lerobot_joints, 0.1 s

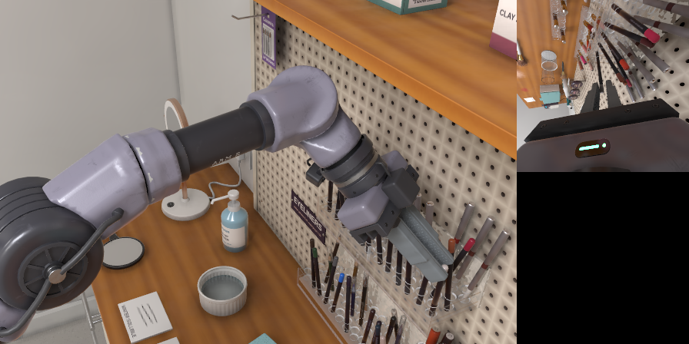R joints -54 41 47 -60 81 53, 542 460 81, 69 -1 -72, 19 97 17, 16. Torso joints 254. Camera 509 -97 559, -29 78 -55, 94 34 -1
{"j1.pos": -54.3, "j2.pos": 41.2, "j3.pos": 47.0, "j4.pos": -60.5, "j5.pos": 80.6, "j6.pos": 53.1, "grip.pos": 15, "t1.pos": 254.1}

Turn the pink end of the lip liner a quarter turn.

{"j1.pos": -54.9, "j2.pos": 39.0, "j3.pos": 49.3, "j4.pos": -60.6, "j5.pos": 80.5, "j6.pos": 53.4, "grip.pos": 20, "t1.pos": 254.1}
